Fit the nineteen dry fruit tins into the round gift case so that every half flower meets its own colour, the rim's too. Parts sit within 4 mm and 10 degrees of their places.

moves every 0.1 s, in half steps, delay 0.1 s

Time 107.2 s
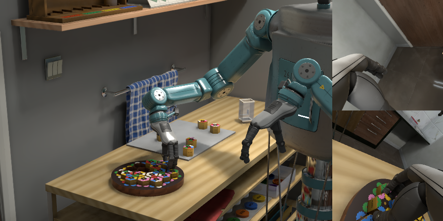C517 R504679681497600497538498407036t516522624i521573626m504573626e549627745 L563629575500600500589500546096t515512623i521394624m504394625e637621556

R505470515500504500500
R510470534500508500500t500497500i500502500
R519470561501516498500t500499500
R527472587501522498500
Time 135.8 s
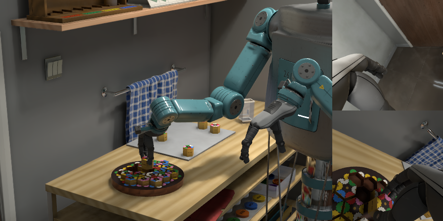C517 R486673675499600502463498593033t515523624i521570625m504571625e552632697 L563629575500600500589500546096t515512623i521394624m504394625e637621556

hold
R500496500501500498500
R500490500501498494500
R500494500501498494500
R500506500
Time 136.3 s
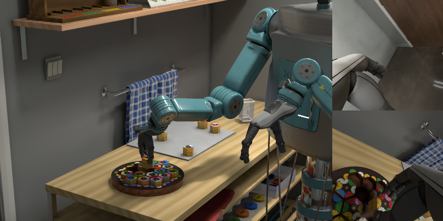C517 R486672674501600503462498593033t515523624i521570625m504571625e552631696 L563629575500600500589500546096t515512623i521394624m504394625e637621556

R500520500
R500528500
R500528500
R500526500
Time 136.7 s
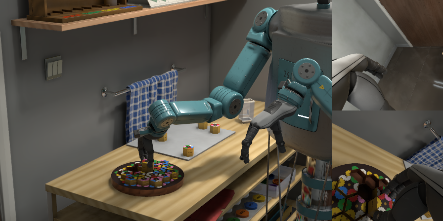C517 R486677675502600503462498592033t515523624i521570625m504571625e552631696 L563629575500600500589500546096t515512623i521394624m504394625e637621556

R500520500t500507499i500495499m500498499
R500514500t500501500i500499500m500499500
R500506500t500499500i500501500m500501500
Rt500498500i500502500m500502500
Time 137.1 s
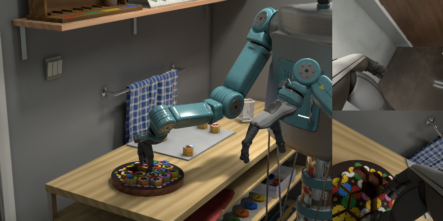C517 R486679675502600503462498592034t515523624i521571625m504572625e552631696 L563629575500600500589500546096t515512623i521394624m504394625e637621556

R500498500t500498500i500502500m500502500
R500484500t500497500i500503500m500503500
R502472508502498501500t500495500i500504500m500503500e497504517
R503470525500492500500i500503500
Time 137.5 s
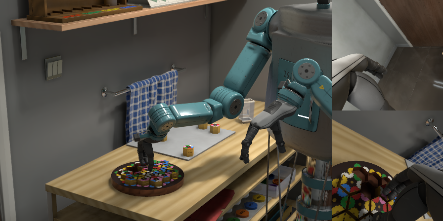C517 R486677675502600503462498592039t515520624i521574626m504575625e552631696 L563629575500600500589500546096t515512623i521394624m504394625e637621556

R506472552500482500500
R511472579500470500500
R520476599500462500500
R533488608498456499500
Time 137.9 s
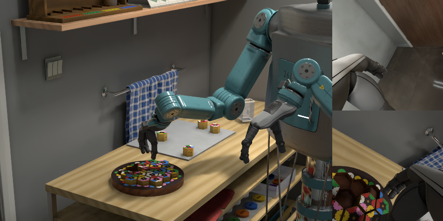C517 R488671687501600503447498585045t515517624i521577626m504576625e555636709 L563629575500600500589500546096t515512623i521394624m504394625e637621556

R546498610498452499500
R556500604497452501500e577496652
R569498595497452501500e586476652
R580498588498452499500e596456647
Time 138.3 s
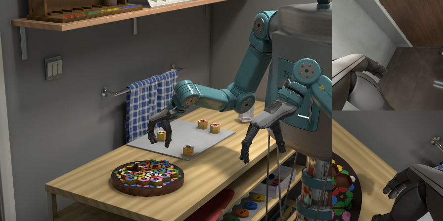C517 R500670712500600501419499558045t515517624i521577626m504576625e573637747 L563629575500600500589500546096t515512623i521394624m504394625e637621556

R587504576498454499500e600440633
R588512563500458500500e599426614
R577520547500466500500
R558528532499478497500
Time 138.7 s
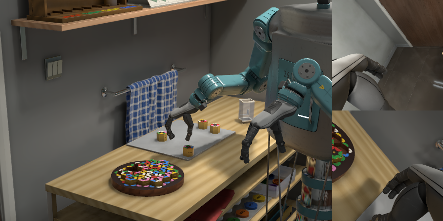C517 R518672726499600500405499530045t515517624i521577626m504576625e594623771 L563629575500600500589500546096t515512623i521394624m504394625e637621556

R534528518499488497500
R514516508
R503504502
R500500500500500500500
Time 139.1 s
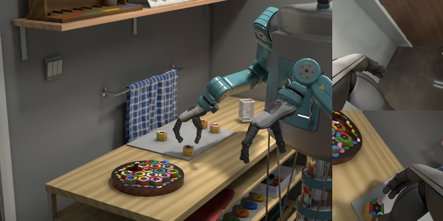C517 R523676728500600500403500525045t515517624i521577626m504576625e598620774 L563629575500600500589500546096t515512623i521394624m504394625e637621556

hold
hold
R500514500
R500526500t500501500i500499500
R500532500t501506500i500497500m500498500
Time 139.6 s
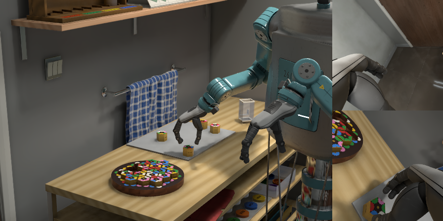C517 R522678728500600500403500525045t515517624i521577626m504576625e599620774 L563629575500600500589500546096t515512623i521394624m504394625e637621556

R500532500t500503500m500497500
R500524500t500505500i500495500m500495500
R500514500t500504500i500494500m500495500
R500506500t500504500m500495500
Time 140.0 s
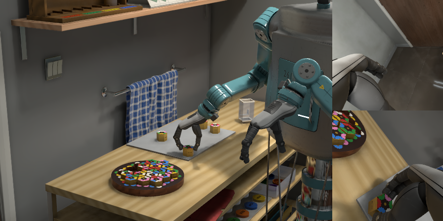C517 R522683728500600500403500525035t515522624i521572626m504572625e600622771 L563629575500600500589500546096t515512623i521394624m504394625e637621556

Rt500499500i500499500m500499500
Rt501507499i500495499m500498499
R500500500t501515496i500491497m500496498
R500490500t502521495i500487497m500494498
R500476500
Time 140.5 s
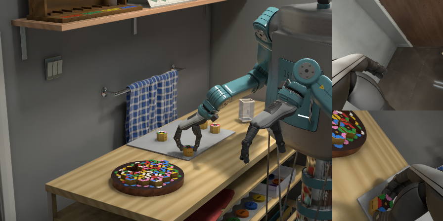C517 R522683728500600500403500525033t515523624i521570625m504571625e600622771 L563629575500600500589500546096t515512623i521394624m504394625e637621556

R500456500i499487497m500493498e491486515
R496440502e485480521
R480438506500494500500e470474526
R456444511500484500500
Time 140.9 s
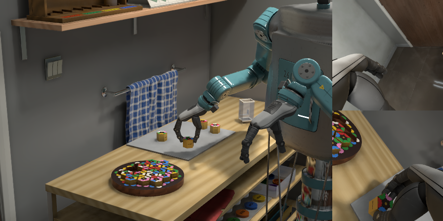C517 R521672729500600500403500523032t515523624i521570625m504570625e596618776 L563629575500600500589500546096t515512623i521394624m504394625e637621556

R422462516500470500500
R395478516500456500500
R383490504500448500500
R384496486500442500500
